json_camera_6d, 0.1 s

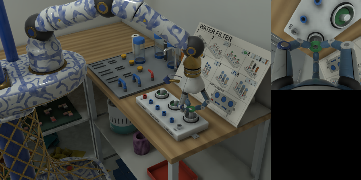R 207 71 1219, 6 85 52, 72 -40 57, 30, tips 0 -24 132, 20 11 133, -20 12 132. Base. Camera 782, -6 -85 -52
{"arm": {"position": [0.207, 0.071, 1.219], "rotation": [-0.696, -0.339, 0.633, 0.716, -0.398, 0.574], "gripper": 0.030, "thumb": [0.000, -0.024, 0.132], "index": [0.020, 0.011, 0.133], "middle": [-0.020, 0.012, 0.132]}, "base": [0.000, 0.000, 0.000]}

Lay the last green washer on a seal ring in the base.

{"arm": {"position": [0.207, 0.071, 1.219], "rotation": [-0.696, -0.339, 0.633, 0.716, -0.398, 0.574], "gripper": 0.016, "thumb": [0.000, -0.020, 0.131], "index": [0.016, 0.008, 0.130], "middle": [-0.016, 0.009, 0.130]}, "base": [0.000, 0.000, 0.000]}
